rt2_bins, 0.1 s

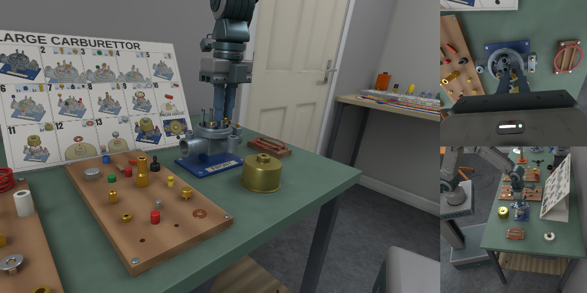R 514 -254 101, 0 0 -100, -32 -95 0, 17. Camera 236 237 243, 46 -81 -36, -85 -52 7

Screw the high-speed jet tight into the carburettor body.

0 128 128 128 128 128 122 235
